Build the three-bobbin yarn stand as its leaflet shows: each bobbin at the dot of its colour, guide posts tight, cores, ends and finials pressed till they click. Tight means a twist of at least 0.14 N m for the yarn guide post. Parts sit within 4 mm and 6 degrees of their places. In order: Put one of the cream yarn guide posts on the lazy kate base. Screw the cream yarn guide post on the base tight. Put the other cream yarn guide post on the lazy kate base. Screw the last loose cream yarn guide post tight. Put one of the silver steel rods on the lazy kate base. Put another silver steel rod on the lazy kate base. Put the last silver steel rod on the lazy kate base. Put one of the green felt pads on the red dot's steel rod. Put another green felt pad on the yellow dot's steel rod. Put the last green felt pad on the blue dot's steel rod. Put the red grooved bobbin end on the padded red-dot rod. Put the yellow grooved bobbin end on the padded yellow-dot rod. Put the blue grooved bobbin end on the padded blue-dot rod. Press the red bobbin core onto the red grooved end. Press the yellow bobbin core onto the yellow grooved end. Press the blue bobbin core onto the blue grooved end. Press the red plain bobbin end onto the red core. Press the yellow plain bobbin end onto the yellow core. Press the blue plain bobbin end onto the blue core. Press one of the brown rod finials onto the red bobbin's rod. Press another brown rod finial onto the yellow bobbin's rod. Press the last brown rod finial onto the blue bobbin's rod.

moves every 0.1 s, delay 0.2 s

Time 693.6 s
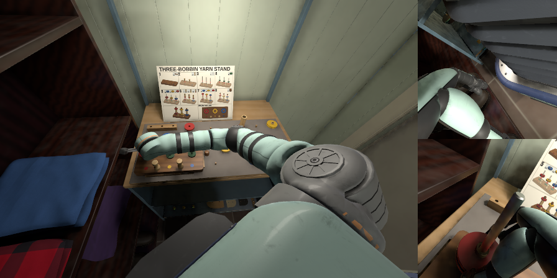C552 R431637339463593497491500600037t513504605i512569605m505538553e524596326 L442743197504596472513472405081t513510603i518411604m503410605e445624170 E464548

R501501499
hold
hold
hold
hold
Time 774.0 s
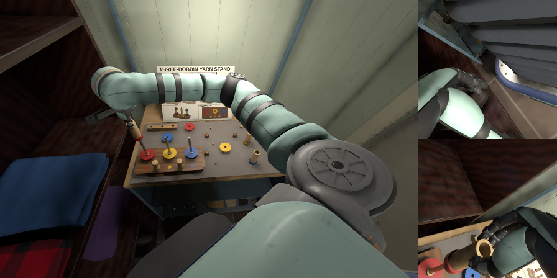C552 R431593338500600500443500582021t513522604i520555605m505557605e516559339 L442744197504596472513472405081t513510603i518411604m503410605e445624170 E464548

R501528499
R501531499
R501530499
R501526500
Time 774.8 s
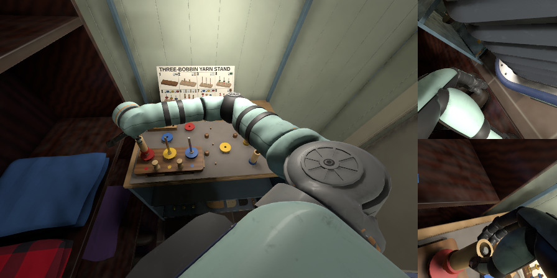C552 R431615338500600500443500582021t513522604i520555605m505557605e517572337 L442744197504596472513472405081t513510603i518411604m503410605e445624170 E464548

hold
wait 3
R502499500
hold
hold
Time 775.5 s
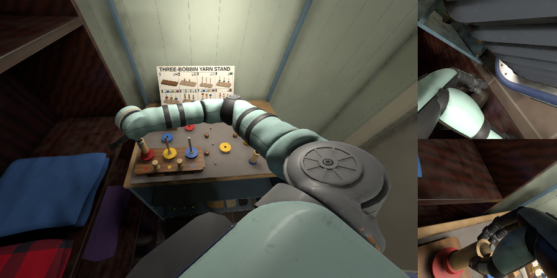C552 R431617338500600500443500582021t513522604i520555605m505557605e517573336 L442744197504596472513472405081t513510603i518411604m503410605e445624171 E464548

hold
R501500499
R501502499
R500503499
R500502499
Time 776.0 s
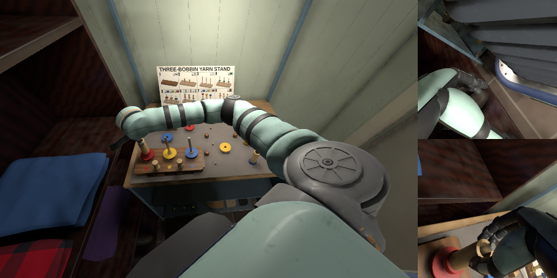C552 R431618338500600500443500582021t513522604i520555605m505557605e518574336 L442744197504596472513472405081t513510603i518411604m503410605e445624171 E464548

R501502499
R501502499
R501502500
R501502500
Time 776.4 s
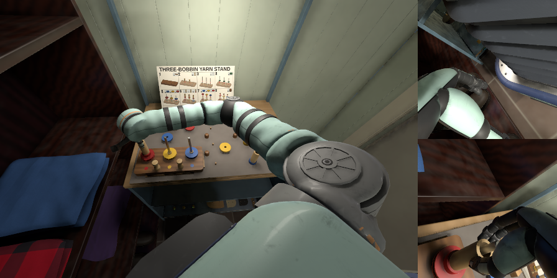C552 R431619338500600500443500582021t513522604i520555605m505557605e518575336 L442744197504596472513472405081t513510603i518411604m503410605e445624170 E464548

R501503499
R500503499
R501503500
R501504500
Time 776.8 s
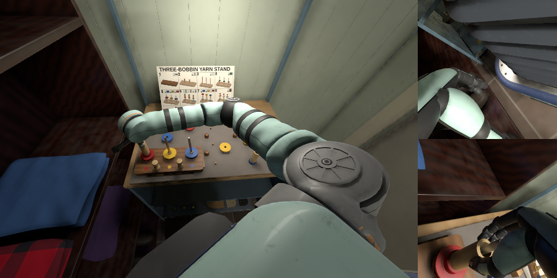C552 R431620338500600500443500582021t513522604i520555605m505556605e517575336 L442744198504596472513472405081t513510603i518411604m503410605e445625171 E464548

hold
R501503500
hold
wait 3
R500499500
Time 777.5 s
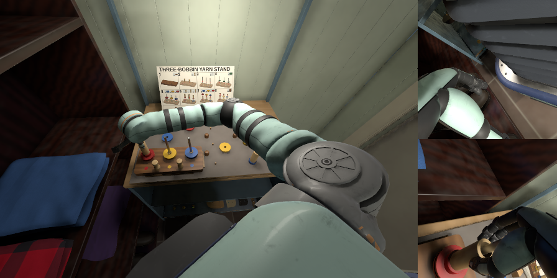C552 R431621338500600500443500582021t513522604i520555605m505556605e517575336 L442744198504596472513472405081t513510603i518411604m503410605e445625171 E464548

hold
hold
hold
hold
R501498500
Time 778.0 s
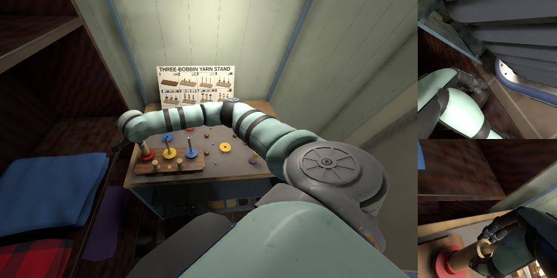C552 R431620338500600500443500582021t513522604i520555605m505556605e517575336 L442744197504596472513472405081t513510603i518411604m503410605e445624171 E464548

Rt502516496i499492498
hold
hold
R501502499500501500500t501513497i498494498m500494498
R502504498500502500500t500505499i499498499m500498499
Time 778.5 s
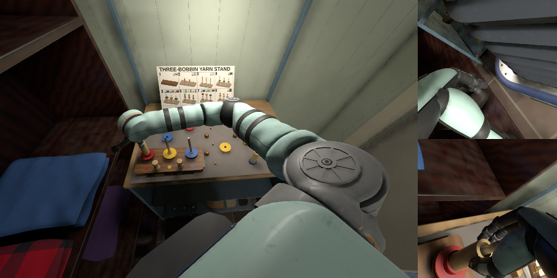C552 R431620338500600500443500582021t513522604i520555605m505556605e517575336 L442744197504596472513472405081t513510603i518411604m503410605e445624171 E464548

R502503499500502500500t500499500i500501500m500501500
R501503500500502500500i501501500m500501500
Rt500498500i500502500m500502500
R501498500500501500500t500498500i500502500m500502500
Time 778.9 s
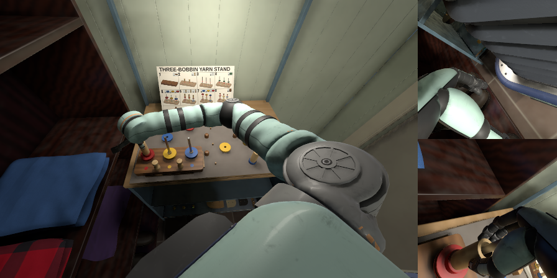C552 R431622338500600500445500584025t513520605i520556605m505558605e517576335 L442744197504596472513472405081t513510603i518411604m503410605e445624171 E464548

R501495499t500495500i500506500m500505500
R502491499t500490500i500511500m500510500
R503482500500498500500t500492500
R505474503m501506500
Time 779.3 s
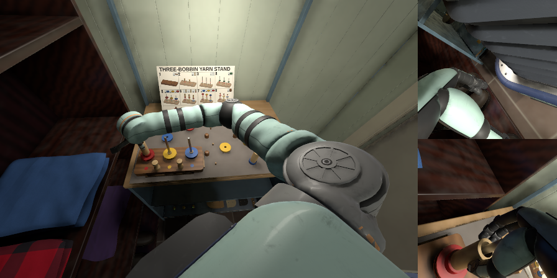C552 R431620338500600500446500584035t513515605i520562605m505563605e517575335 L442744197504596472513472405081t513510603i518411604m503410605e445624170 E464548

R517473511500502500500
R531476518500506500500
R539482522500509499500
R543487525500510499500
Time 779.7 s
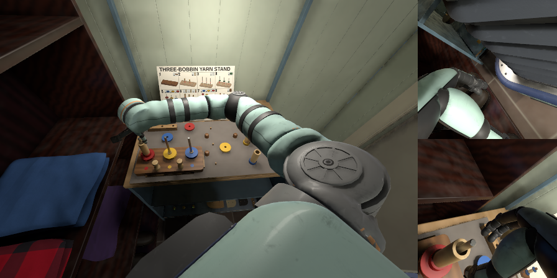C552 R438609343500600500448500585046t512510605i520568605m506569605e524570339 L443744197504596472513472405081t513510603i518411604m503410605e446624171 E464548

R544493524500511500500
R545498523500512500500
R547503520500511499500
R548505517500511499500
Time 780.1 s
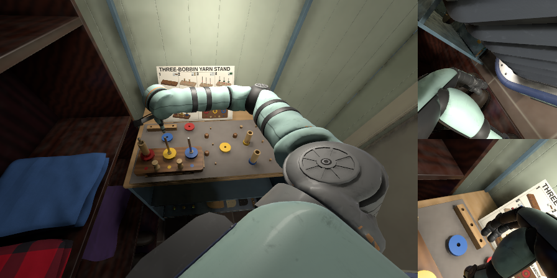C552 R457606353499600500463500593046t512510605i520568605m506569605e540566342 L442744197504596472513472405081t513510603i518411604m503410605e445624170 E464548

R548506515500512499500
R548506514500512499500
R548506513500511500500
R548505512500511500500
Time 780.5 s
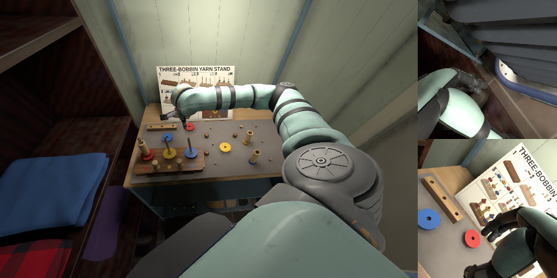C552 R481610361500600500482500598046t512510605i520568605m506569605e558564340 L442744197504596472513472405081t513510603i518411604m503410605e445624170 E464548

R548505510500512499500
R549506509500512499500
R549506506500512499500
R549506504500512499500
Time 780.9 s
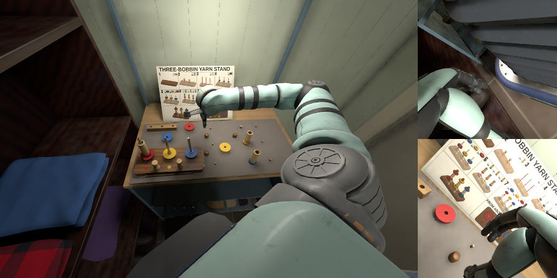C552 R500613365500600500497500600046t512510605i520568605m506569605e575559334 L442744197504596472513472405081t513510603i518411604m503410605e445624170 E464548

R548505502500512500500
R549505500500512500500
R549506497499511499500
R548505496500511499500
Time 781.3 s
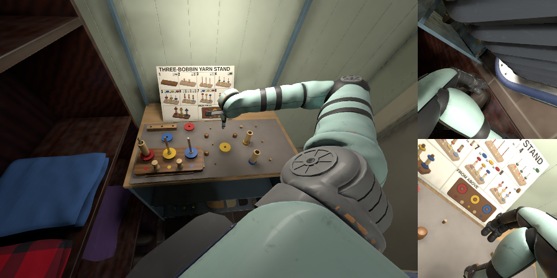C552 R522616367500600500516500599046t512510605i520568605m506569605e588550326 L442744197504596472513472405081t513510603i518411604m503410605e445624170 E464548

R547505495500511500500
R546505494500511500500
R541504493500510499500
R535503494499508499500
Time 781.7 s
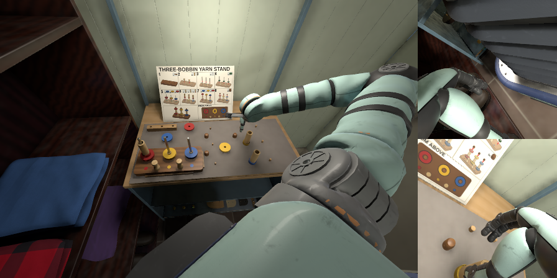C552 R544619365499600500532500595046t512510605i520568605m506569605e596538317 L442744197504596472513472405081t513510603i518411604m503410605e445624171 E464548

R528502496499507499500
R522502496500505499500
R512500498500503500500
hold
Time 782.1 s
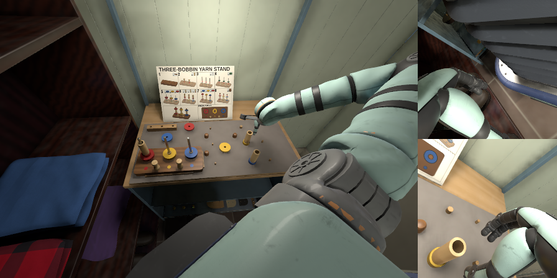C552 R557621362500600500542500591046t512510605i520568605m506569605e597530312 L442744197504596472513472405081t513510603i518411604m503410605e445624171 E464548

hold
hold
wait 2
R498499499
R497499499
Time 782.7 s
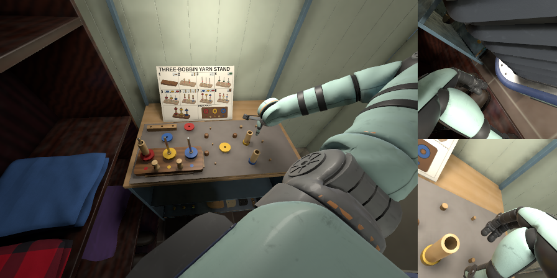C552 R558621362500600500543500590046t512510605i520568605m506569605e597530312 L442744197504596472513472405081t513510603i518411604m503410605e445624171 E464548

hold
hold
hold
R490504504
R482510508
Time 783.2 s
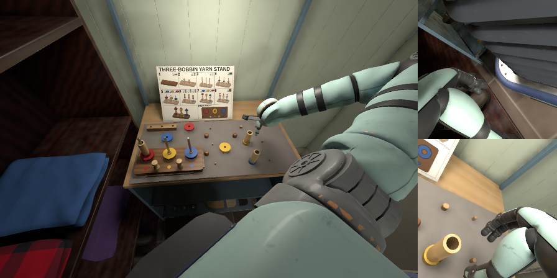C552 R557621362500600500543500590046t512510605i520568605m506569605e597530312 L442744197504596472513472405081t513510603i518411604m503410605e445624171 E464548

R484516508
R489519505
R494516502
R498511500
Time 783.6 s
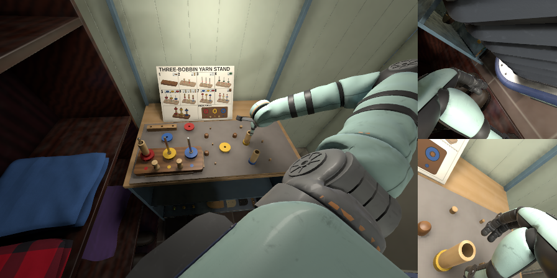C552 R552627365500600499543501590046t512510605i520568605m506569605e596542318 L442744197504596472513472405081t513510603i518411604m503410605e445624171 E464548

R499505498
hold
R500499499
hold
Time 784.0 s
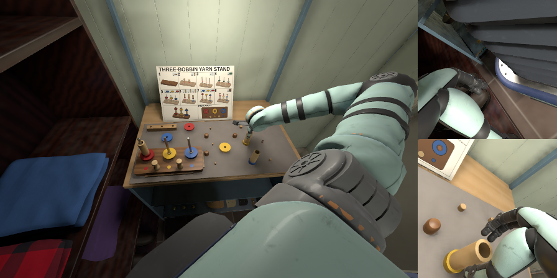C552 R551632366500600499543500590046t512510605i520568605m506569605e596545319 L442744197504596472513472405081t513510603i518411604m503410605e445624171 E464548

Rt500503500i500497500m500497500
Rt500506500i500495500m500495500
hold
Rt500505500i500495500m500495500
Rt500504500i500496500m500495500
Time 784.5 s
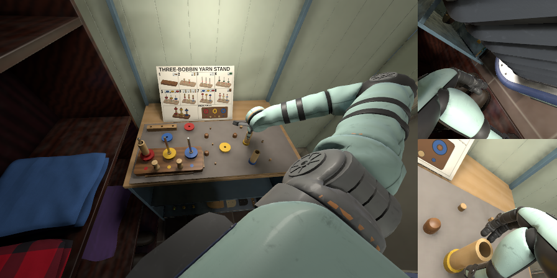C552 R551632366500600500543500590039t513513605i520565605m506565605e596545318 L442744197504596472513472405081t513510603i518411604m503410605e445624171 E464548

Rt500504500i500496500m500495500
Rt500504500i500496500m500495500
Rt500504500i500496500m500495500
Rt500505500i500496500m500495500
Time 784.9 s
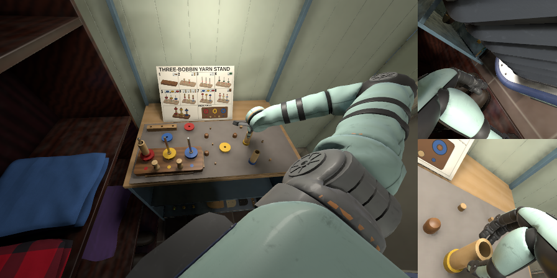C552 R551632366500600500543500590029t513518605i520560605m506560605e596545319 L442744197504596472513472405081t513510603i518411604m503410605e445624171 E464548

Rt500501500i500496500m499500500
Rt500502499i500501500m500499499
Rt500508498i499499500m500496499
Rt501515496i499496499m500493498
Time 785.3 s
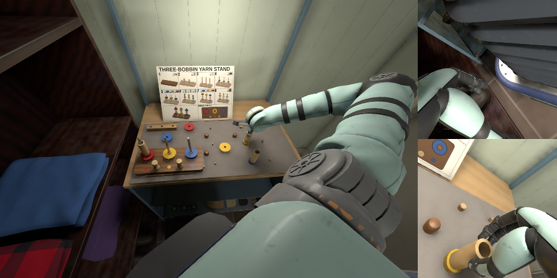C552 R551632366500600500543500590025t513519605i520556605m505557605e596545319 L442744197504596472513472405081t513510603i518411604m503410605e445624171 E464548

Rt501517495i499492498m500491497
Rt501516496
R499497499
R499495499m499491497
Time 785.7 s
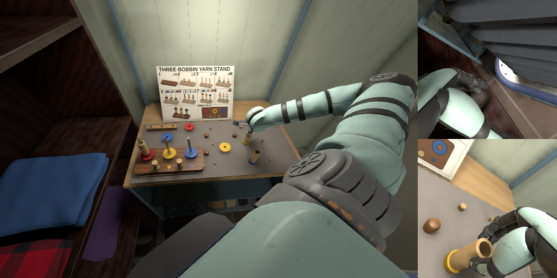C552 R551632366500600500543500590022t513522604i520557605m506557605e596545319 L442744197504596472513472405081t513510603i518411604m503410605e445624171 E464548

R499490500t501510498i499495499m499493498
R499481500
R497472500500499500500
R485468502500496500500t500511497
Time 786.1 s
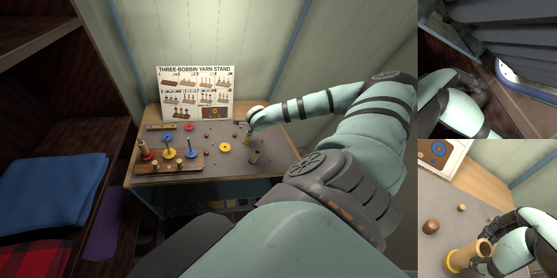C552 R551629366500600500543500590023t513521604i520556605m505557605e596542318 L442744197504596472513472405081t513510603i518411604m503410605e445624170 E464548

R471469505500493500500
R460475508500491499500
R453483509500489500500e484518519
R451485507500488500500t500512497
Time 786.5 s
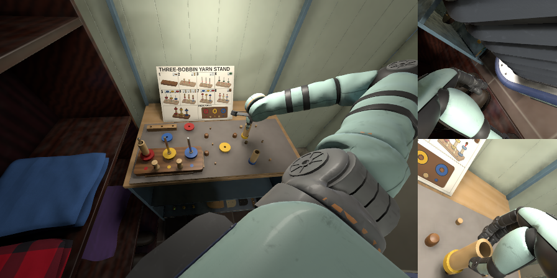C552 R542617368500600500536500593023t513521604i520556605m505556605e594541320 L442744198504596472513472405081t513510603i518411604m503410605e445625171 E464548

R450484503500487500500t501514496i500494498m500493497
R451483498500488500500t501516496m500492497
R452481495501488501500i499493498m500491497
R452480491501488501500
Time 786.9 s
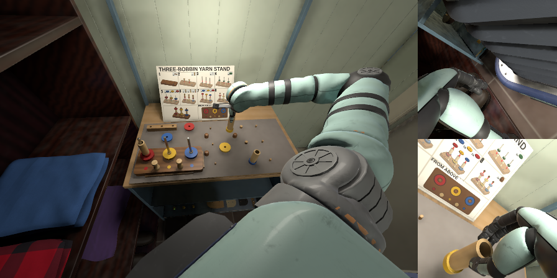C552 R518609370501600499516501599022t513522604i520556605m505556605e585549329 L442744197504596472513472405081t513510603i518411604m503410605e445624170 E464548

R453481487500488500500
R454482483500488500500
R455482480500488501500
R457482478500488501500
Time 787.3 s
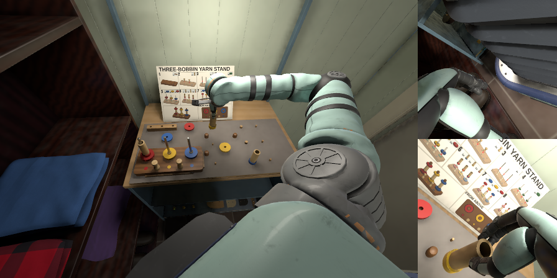C552 R499602366501600500500500600022t513522604i520556605m505556605e572554336 L442744197504596472513472405081t513510603i518411604m503410605e445624170 E464548

R459482475500489500500
R461483472500490500500
R463484471500490501500
R467486474500491501500
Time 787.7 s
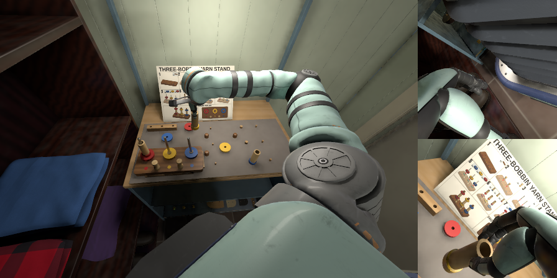C552 R480595356501600500482500598022t513522604i520556605m505556605e557554341 L442744197504596472513472405081t513510603i518411604m503410605e445624170 E464548

R472487477500492500500
R478490481500494500500
R484492485500495501500t501513497i499495499m500492497
R492494491t500512497i499496499m500493497
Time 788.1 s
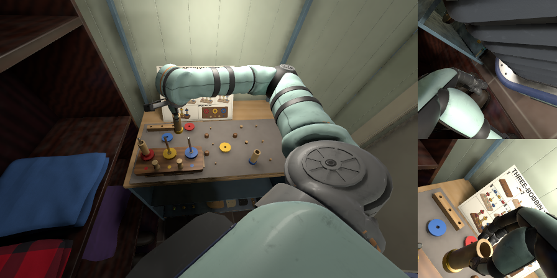C552 R465589345501600501469500595022t513522604i520556605m505556605e544552343 L442744197504596472513472405081t513510603i518411604m503410605e445624170 E464548

Rt500511497
Ri500496499m500494498
hold
hold
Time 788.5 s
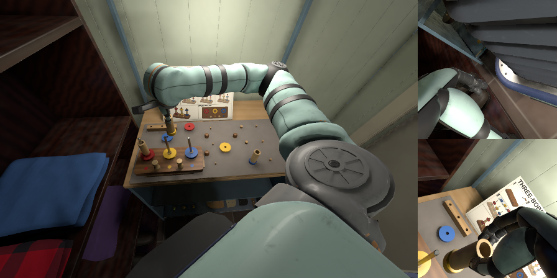C552 R463588343500600501466500594022t512521604i519556605m505556605e542552344 L442744197504596472513472405081t513510603i518411604m503410605e445624170 E464548

R500499499
R496499498
R490499496
R487500495
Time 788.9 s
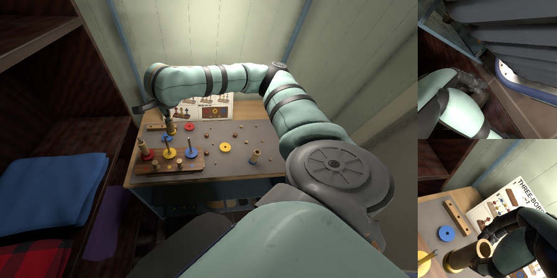C552 R463588343500600500466500594022t512521604i520556605m506557605e541552344 L442744197504596472513472405081t513510603i518411604m503410605e445624170 E464548

R486501494
R489502495500500500500
R494504497
R498507498
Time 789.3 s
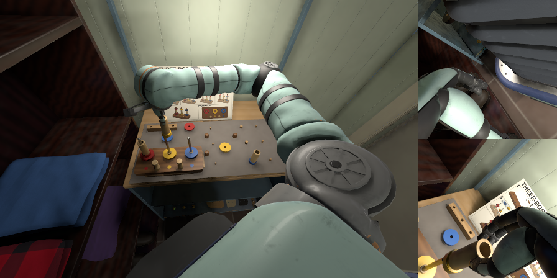C552 R457589341500600500466500594022t512521604i520556605m506557605e535552343 L442744197504596472513472405081t513510603i518411604m503410605e445624170 E464548

R500509498
R501514499e501515499
R501522499t502511497m499493497
R501528499
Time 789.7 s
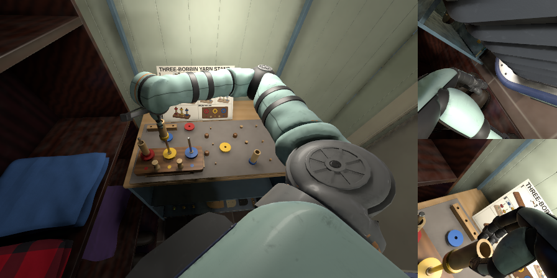C552 R456593340500600500466500594022t512521604i520556605m506557605e534557343 L442744197504596472513472405081t513510603i518411604m503410605e445624170 E464548

R501531499
R501530499
R500526499
R500521499
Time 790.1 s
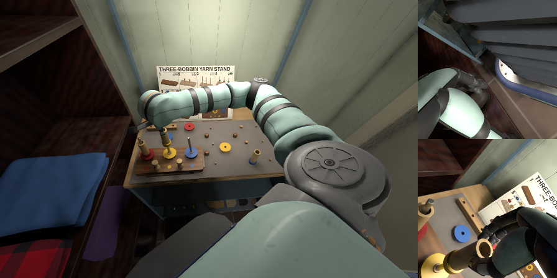C552 R456607340501600500466500594022t513521604i520556605m505556605e535566342 L442744197504596472513472405081t513510603i518411604m503410605e445624170 E464548

R501516499
R501510498
hold
Rt499511498m500494498
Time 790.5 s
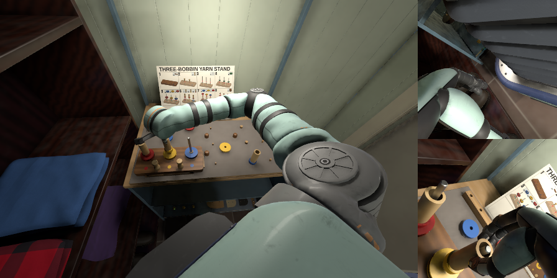C552 R456616340501600500466500594022t513521604i520556605m505556605e535571340 L442744197504596472513472405081t513510603i518411604m503410605e445624170 E464548

hold
hold
hold
hold
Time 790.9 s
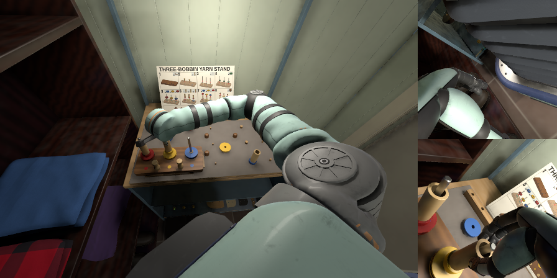C552 R456617340500600500466500594022t512521605i520556605m505556605e535571340 L442744197504596472513472405081t513510603i518411604m503410605e445624170 E464548

R502498500
hold
hold
hold
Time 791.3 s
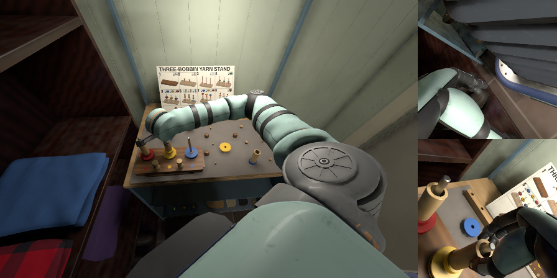C552 R456617340500600500466500594022t512521605i520556605m505556605e536571340 L442744197504596472513472405081t513510603i518411604m503410605e445624170 E464548

R500500498
R499502497
R499502498
R500502499
R501502499
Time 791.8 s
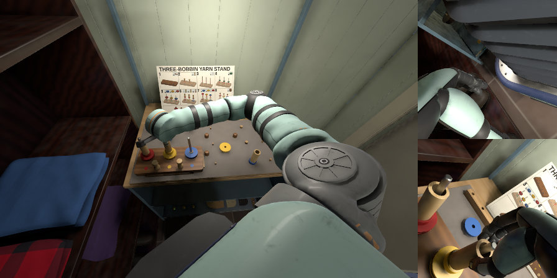C552 R456618340500600500466500594022t512521605i520556605m505556605e535572340 L442744197504596472513472405081t513510603i518411604m503410605e445624170 E464548

R501502500
R501503500
R501503499
R501502499
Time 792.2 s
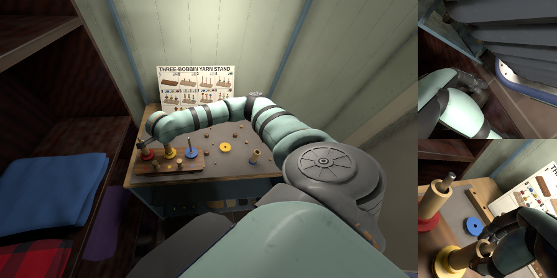C552 R456619340500600500466500594022t512521605i520556605m505556605e535573340 L442744197504596472513472405081t513510603i518411604m503410605e445624170 E464548

R501503499t501512497i499495499
R501503500t501514497m500493498
R501503500t501515495i499494498m500492497
Rt501516495
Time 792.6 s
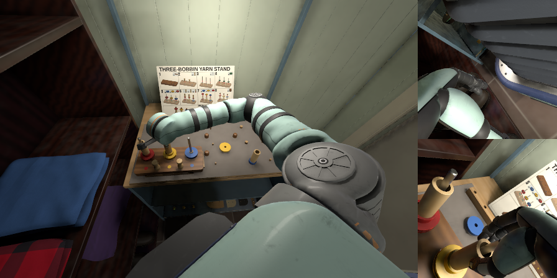C552 R456620340500600500466500594022t512521605i520556605m505556605e535574340 L442744197504596472513472405081t513510603i518411604m503410605e445624171 E464548

hold
Rt501516496
hold
R500499500
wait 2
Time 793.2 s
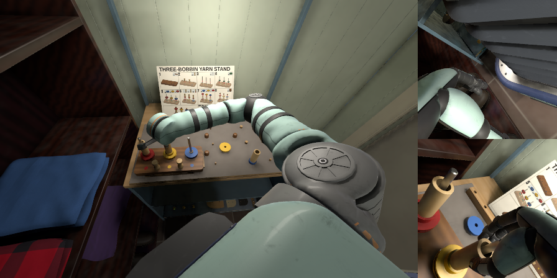C552 R455620340500600500466500594022t512521604i520555604m505556605e535573340 L442744197504596472513472405081t513510603i518411604m503410605e445624171 E464548

hold
R501498500
hold
R500499499
R500499499
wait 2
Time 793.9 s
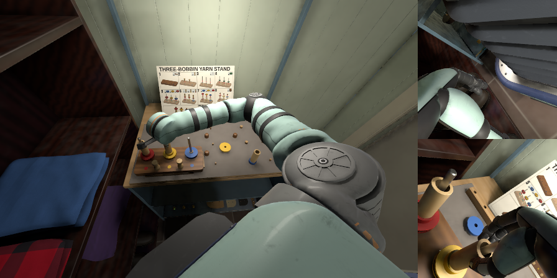C552 R455620340500600500466500594022t512522604i520555604m505556605e535573340 L442744197504596472513472405081t513510603i518411604m503410605e445624170 E464548

R501501499500499500500t501509498i499497499m500495499
R501503499500498500500t500501500i500499500m500499500
R501503499500498500500t500499500i500501500m500501500
Rt500499500i500502500m500502500
R501499500500499500500t500498500i500503500m500502500
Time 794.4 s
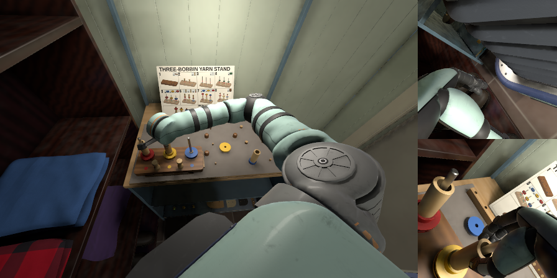C552 R455621340500600500464500593024t513520605i520556605m505557605e536574340 L442744197504596472513472405081t513510603i518411604m503410605e445624171 E464548

Rt500498500i500503500m500503500
R501495499t500492500i500508501m500508500
R501491499t500491500i500509501m500509500
R502482500500502500500t500493500
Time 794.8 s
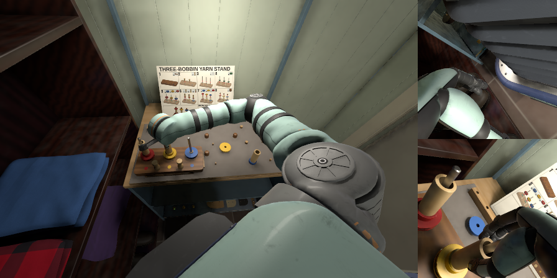C552 R456621340501600500463500593029t513518605i520559605m505560605e536574340 L442744197504596472513472405081t513510603i518411604m503410605e445624170 E464548

R505475502500503500500i500504500
R517473508500501500500
R531474514500498500500
R540479518500497500500
